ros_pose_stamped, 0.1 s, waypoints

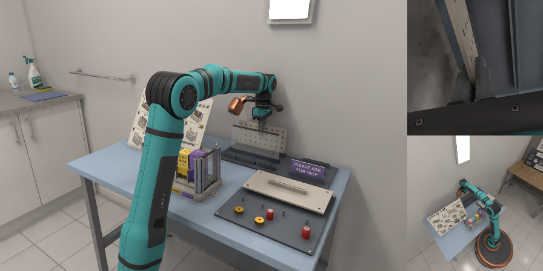R 776 -196 923, 1 0 -100, -98 19 -1, 4. Base. Camera -402 -427 1377, 85 37 -37, 40 -92 -1
pose: {position: {x: 0.7755, y: -0.1962, z: 0.9228}, orientation: {x: -0.636, y: 0.772, z: -0.004, w: 0.003}}
gripper: {position: 0.0036}
base: {forward: 0.0000, left: 0.0000, turn_left: 0.000}

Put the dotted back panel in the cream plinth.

pose: {position: {x: 0.7708, y: -0.1965, z: 0.9831}, orientation: {x: -0.637, y: 0.771, z: -0.001, w: 0.000}}
gripper: {position: 0.0000}
base: {forward: 0.0005, left: 0.0009, turn_left: 0.000}
